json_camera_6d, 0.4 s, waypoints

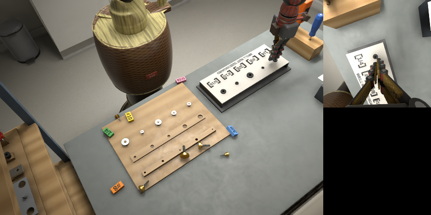R 469 -218 1087, 9 58 81, 29 76 -58, 0. Base. Camera 891, -9 -57 -81
{"arm": {"position": [0.469, -0.218, 1.087], "rotation": [0.952, -0.289, 0.102, 0.293, 0.763, -0.577], "gripper": 0.000}, "base": [0.000, 0.000, 0.000]}

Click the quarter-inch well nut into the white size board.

{"arm": {"position": [0.487, -0.227, 1.094], "rotation": [0.890, -0.413, 0.195, 0.448, 0.706, -0.548], "gripper": 0.000}, "base": [0.000, 0.000, 0.000]}
